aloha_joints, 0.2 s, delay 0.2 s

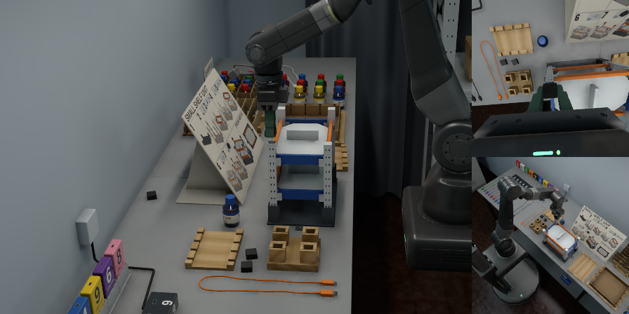R joints 8 29 91 0 61 -8, 498 -130 264, 0 0 -100, 0 -100 0, 26. Torso joints 526. Base. Camera 283 1454 936, 17 -89 -42, -98 -17 -5
[0.145, 0.499, 1.583, 0.001, 1.062, -0.147, 0.23, 0.526, 0.000, 0.000, 0.000]

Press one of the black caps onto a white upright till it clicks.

[0.144, 0.517, 1.605, -0.002, 1.019, -0.149, 0.00, 0.526, 0.000, 0.000, 0.000]
